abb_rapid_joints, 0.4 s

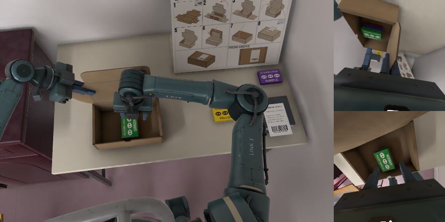R joints 84 31 -81 100 -92 92 -94, 455 -81 904, 0 9 -100, -31 -95 -9, 56. L joints 81 24 -73 63 117 -78 114, 561 29 951, -13 -69 -71, 98 -19 0, 3. Torso joints 327. Base. Camera 116 -96 1709, 37 -10 -92, -30 -95 -1
T_ROB_R: MoveAbsJ [84.2,30.7,-81.0,99.6,-92.1,91.6,-93.5], vmax, fine, tool0;
T_ROB_R: g_MoveTo 55.5;
T_ROB_L: MoveAbsJ [80.9,23.6,-72.9,62.8,116.6,-77.7,114.4], vmax, fine, tool0;
T_ROB_L: g_MoveTo 2.6;
Set_torso [326.7];
Set_base [0.0,0.0,0.0];

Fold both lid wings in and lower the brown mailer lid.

T_ROB_R: MoveAbsJ [77.5,59.4,-72.6,112.8,-84.1,76.8,-81.4], vmax, fine, tool0;
T_ROB_R: g_MoveTo 28.9;
T_ROB_L: MoveAbsJ [80.2,23.6,-73.0,62.5,116.5,-77.5,113.9], vmax, fine, tool0;
T_ROB_L: g_MoveTo 0.0;
Set_torso [327.5];
Set_base [-0.2,0.1,0.0];
